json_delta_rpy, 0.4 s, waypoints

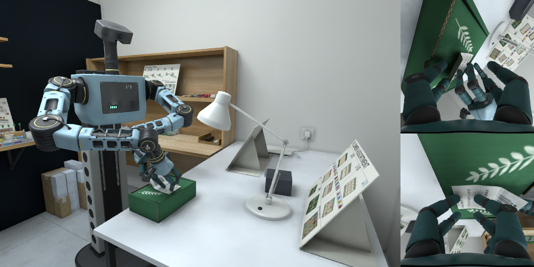R 482 -33 840, -5 46 -89, -99 -13 -1, 22, tips 19 -19 130, 19 19 130, -19 20 131, -19 -20 131. L 413 -25 867, 78 18 -60, 42 55 72, 69, tips 18 43 131, 19 -43 131, -19 -43 131, -19 42 131. Base. Camera 1084 -568 1212, -63 75 -21, 77 64 1

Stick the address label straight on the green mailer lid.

{"right": {"position": {"x": -0.2, "y": 1.2, "z": -7.6}, "rotation": {"roll": 0.3, "pitch": 0.2, "yaw": 0.0}, "grip": 0.07, "thumb": {"thumb_x": 0.0, "thumb_y": 5.1, "thumb_z": -1.0}, "index": {"index_x": 0.0, "index_y": -8.9, "index_z": -2.0}, "middle": {"middle_x": 0.0, "middle_y": -11.0, "middle_z": -3.0}, "ring": {"ring_x": 0.0, "ring_y": 10.0, "ring_z": -3.0}}, "left": {"position": {"x": -6.2, "y": -0.9, "z": 0.4}, "rotation": {"roll": -0.1, "pitch": 0.2, "yaw": -0.1}, "thumb": {"thumb_x": 0.0, "thumb_y": 0.2, "thumb_z": 0.0}, "index": {"index_x": 0.0, "index_y": -0.7, "index_z": 0.1}, "middle": {"middle_x": 0.0, "middle_y": 0.8, "middle_z": -0.1}, "ring": {"ring_x": 0.0, "ring_y": 0.3, "ring_z": 0.0}}, "base": {"forward": 0.0, "left": 0.1, "turn_left": 0.0}}
